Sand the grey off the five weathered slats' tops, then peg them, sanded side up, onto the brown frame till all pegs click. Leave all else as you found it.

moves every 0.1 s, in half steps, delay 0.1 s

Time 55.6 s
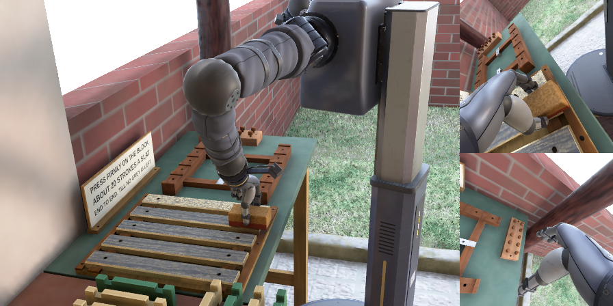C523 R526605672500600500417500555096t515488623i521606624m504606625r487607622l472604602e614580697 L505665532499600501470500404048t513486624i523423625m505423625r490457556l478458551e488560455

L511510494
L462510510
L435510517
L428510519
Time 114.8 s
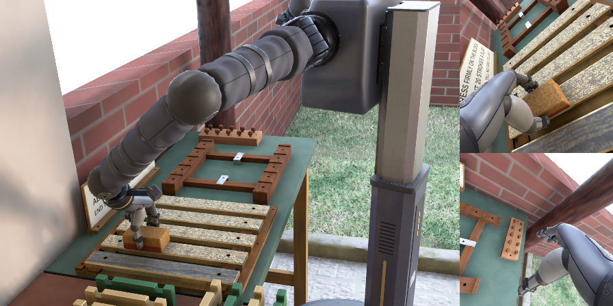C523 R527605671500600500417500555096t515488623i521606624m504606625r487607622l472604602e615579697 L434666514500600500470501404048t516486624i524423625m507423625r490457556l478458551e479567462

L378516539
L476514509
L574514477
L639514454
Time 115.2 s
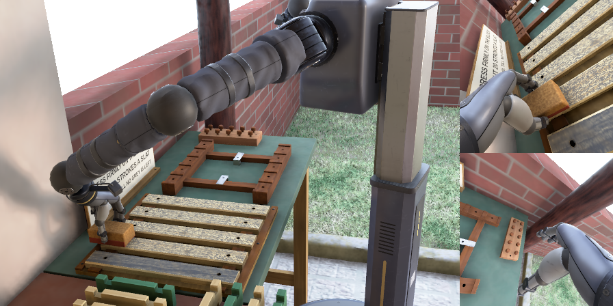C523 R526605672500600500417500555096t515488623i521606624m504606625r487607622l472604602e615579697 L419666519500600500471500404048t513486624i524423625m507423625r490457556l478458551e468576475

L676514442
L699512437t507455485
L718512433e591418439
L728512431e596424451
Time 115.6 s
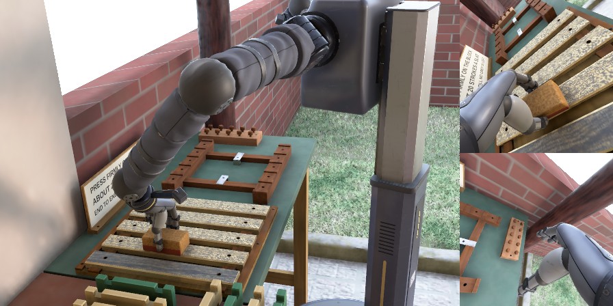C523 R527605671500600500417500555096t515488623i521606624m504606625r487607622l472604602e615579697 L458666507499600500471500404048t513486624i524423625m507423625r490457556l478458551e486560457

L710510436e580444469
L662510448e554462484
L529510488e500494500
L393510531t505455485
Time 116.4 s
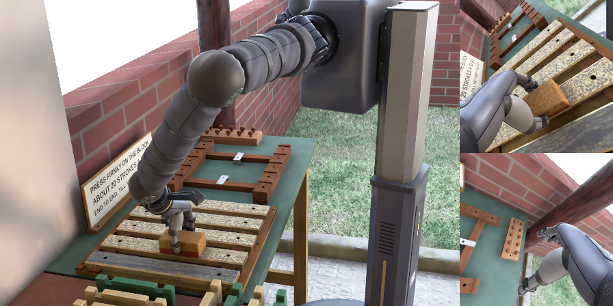C523 R527605672500600500417500555096t515488623i521606624m504606625r487607622l472604602e614579697 L456666508500600500470500404048t516486624i524423625m507423625r490457556l478458551e490557454

L314514558
L342516550
L378516539e435554589
L478514507e487508518
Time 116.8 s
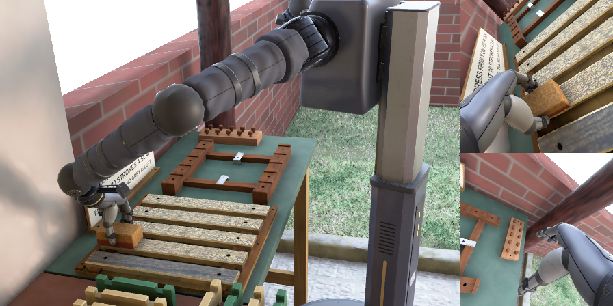C523 R527605672500600500417500555096t515488623i521606624m504606625r487607622l472604602e615579697 L419666519500600501471501404048t516486624i524423625m507423625r490457556l478458551e471575471

L578514475e542468443
L641514454e569446415
L672512443t508456485
L657512451
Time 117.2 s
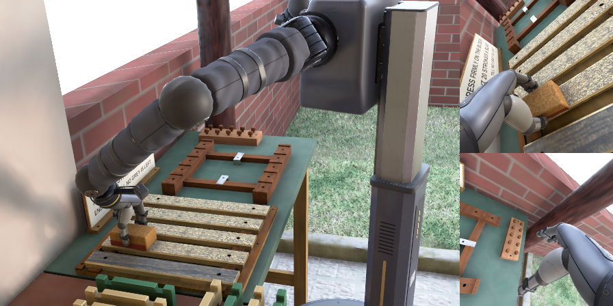C523 R527605672500600500417500555096t515488623i521606624m504606625r487607622l472604602e614579697 L436666514499600500471500404048t512486624i524423625m507423625r490457556l478458551e476570465

L586512474
L524512494
hold
hold
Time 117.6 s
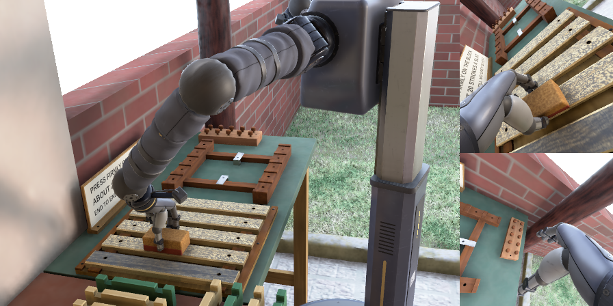C523 R527605672500600500417500555096t515488623i521606624m504606625r487607622l472604602e614579697 L452666509499600500471500404048t515486624i524423625m507423625r490457556l478458551e486561456

L506498487
L515486468
L529486424
L546494386
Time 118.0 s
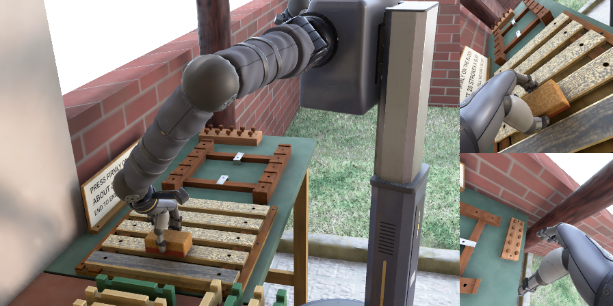C523 R526605671500600500417500555096t515488623i521606624m504606625r487607622l472604602e614579697 L455664503500600500470500404048t515486624i524423625m507423625r490457556l478458551e488558455

L556510403
L563524441
L587520459e534486485
L616510458e561478476
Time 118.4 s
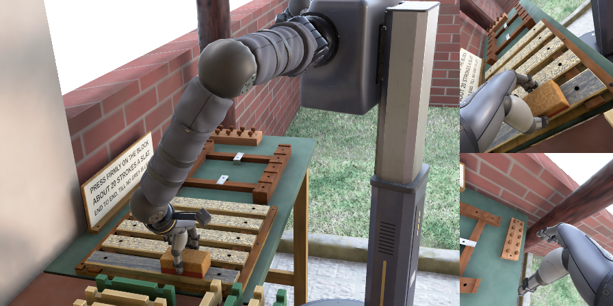C523 R527604671500600500417500555096t515488623i521606624m504606625r487607622l472604602e614579697 L468666485499600501471500404048t514486624i524423625m507423625r490457556l478458551e495552452

L632510456e583482472
L615510463e586496474
L507512498e518520492
L386512533
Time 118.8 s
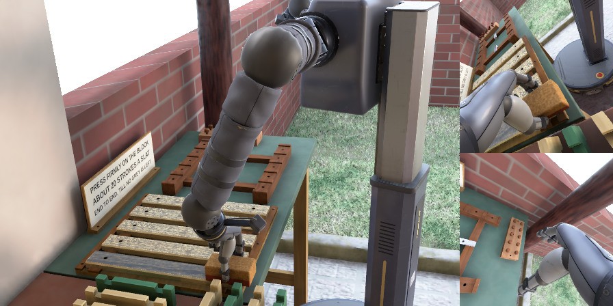C523 R527605671500600500417500555096t515488623i521606624m504606625r487607622l472604602e614579697 L491666477499600500471500404048t515486624i524423625m507423625r490457556l478458551e512547446

L300514559t503455485
L268514571
L281514568
L304514560
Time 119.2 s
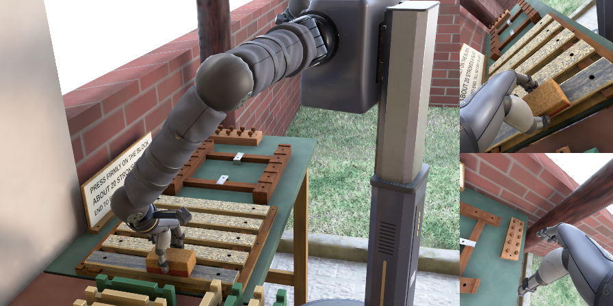C523 R527605672500600500417500555096t515488623i521606624m504606625r487607622l472604602e615579697 L451666490501600500471500404048t518486624i524423625m507423625r490457556l478458551e493558452

L331514554
L365514544
L392516536e441560579
L404516530e450568584
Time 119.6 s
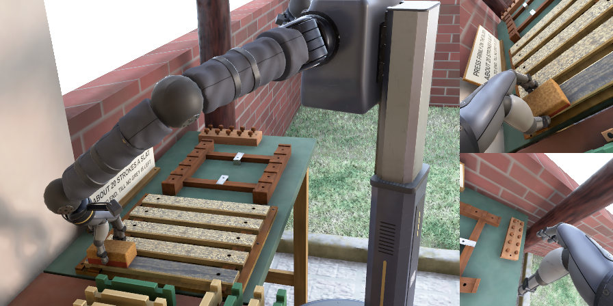C523 R527605672500600500417500555096t515488623i521606624m504606625r487607622l472604602e615579697 L418666499500600500470500404048t518486624i524423625m507423625r490457556l478458551e471570470

L444516518e471546557
L515518498
L565516480
L589514471
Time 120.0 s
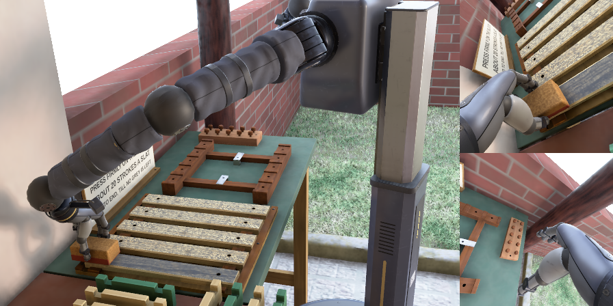C523 R526605672500600500417500555096t515488623i521606624m504606625r487607622l472604602e615579697 L413666502499600500471500404048t514486624i524423625m507423625r490457556l478458551e466577478

L612514463
L647514453
L674514447
L700512439e594418438
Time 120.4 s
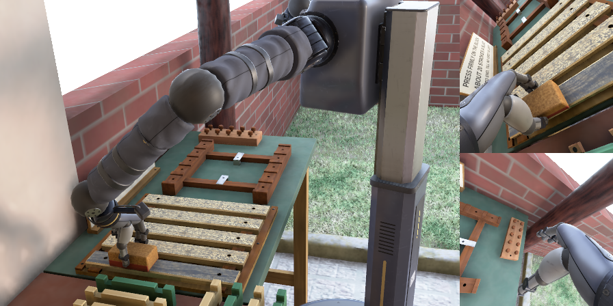C523 R527605672500600500417500555096t515488623i521606624m504606625r487607622l472604602e615579697 L440666493499600500471500404048t513486624i524423625m507423625r490457556l478458551e481565460

L724512430e599420451
L714510432e605442459
L680510443e621474462
L559512485e564514479
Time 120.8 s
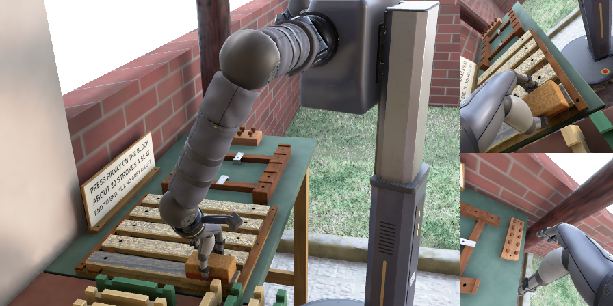C523 R527605672500600500417500555096t515488623i521606624m504606625r487607622l472604602e614579697 L485666479499600500471500404048t513486624i524423625m507423625r490457556l478458551e504548448

L420512528
L317512555
L268514568
L275514569
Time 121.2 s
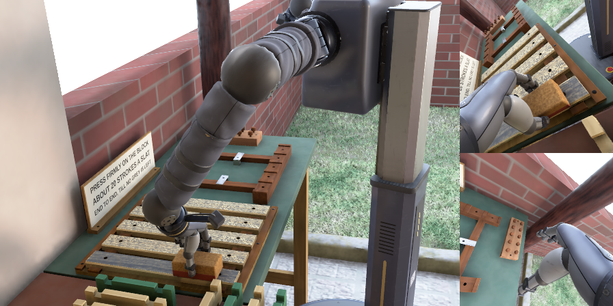C523 R527605672500600500417500555096t515488623i521606624m504606625r487607622l472604602e614579697 L466666485500600500471500404048t516486624i524423625m507423625r490457556l478458551e503554448

L301514563
L324514556
L359514546
L390516537e435558581
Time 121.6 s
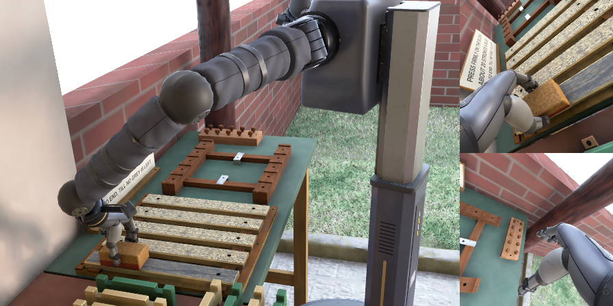C523 R527605671500600500417500555096t515488623i521606624m504606625r487607622l472604602e615579697 L425666497500600500471501404048t516486624i524423625m507423625r490457556l478458551e475567465

L404516530e450564581
L433516521
L499516502
L557516483
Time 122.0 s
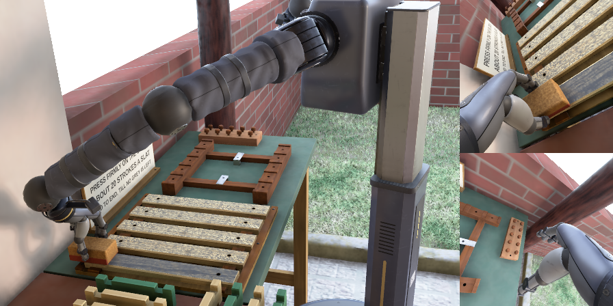C523 R527605672500600500417500555096t515488623i521606624m504606625r487607622l472604602e615579697 L409666503500600500471500404048t516486624i524423625m507423625r490457556l478458551e464578481

L587516473
L607514466
L640514455
L667514446
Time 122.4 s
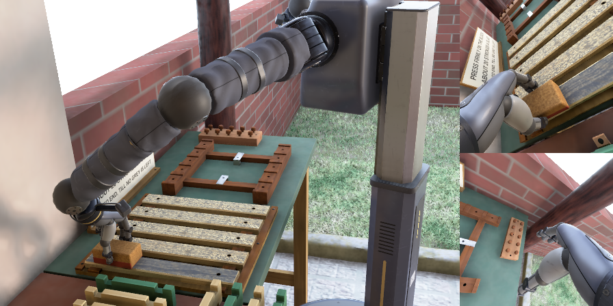C523 R527605672500600500417500555096t515488623i521606624m504606625r487607622l472604602e615579697 L429666497499600500471500404048t513486624i524423625m507423625r490457556l478458551e475570466

L694512439e596424433
L721512430e603420446
L719510432e606438458
L694510439e614464464
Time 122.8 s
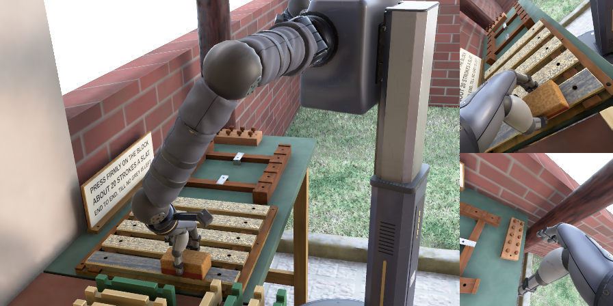C523 R527605672500600500417500555096t515488623i521606624m504606625r487607622l472604602e614579697 L472666483499600500471500404048t513486624i524423625m507423625r490457556l478458551e497553451

L585510476e569502478
L443512519
L332512549
L276514567
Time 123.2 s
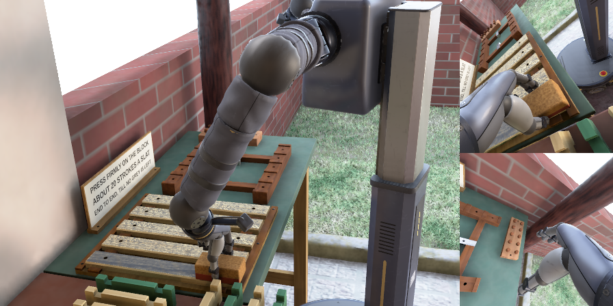C523 R528604671500600500417500555096t515488623i521606624m504606625r487607622l472604602e614579697 L480666481499600500471500404048t515486624i524423625m507423625r490457556l478458551e510550446

L272514569t502456485
L295514565t503455485
L317514558
L352514548
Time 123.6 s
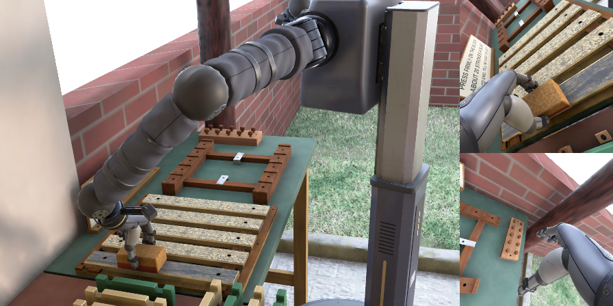C523 R527605672500600500417500555096t515488623i521606624m504606625r487607622l472604602e614579697 L435666494501600500471500404048t516486624i524423625m507423625r490457556l478458551e483564459

L386514539
L403516532e449562580
L421516527e460566576
L488518505e498528511
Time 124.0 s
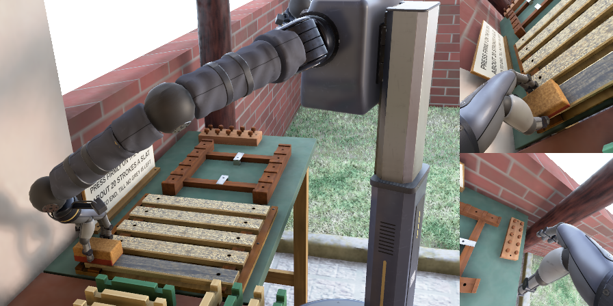C523 R527605672500600500417500555096t515488623i521606624m504606625r487607622l472604602e614579697 L411666502500600501470500404048t516486624i524423625m507423625r490457556l478458551e466575477

L550516485e539484444
L586514472
L597514468
L624514462
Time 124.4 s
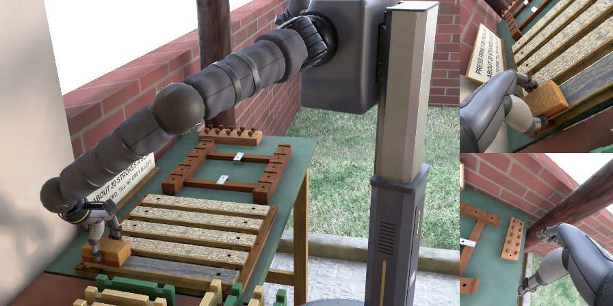C523 R527605672500600500417500555096t515488623i521606624m504606625r487607622l472604602e615579697 L421666499499600500471500404048t513486624i524423625m507423625r490457556l478458551e472574470

L653514453
L624512462
L557512483
hold
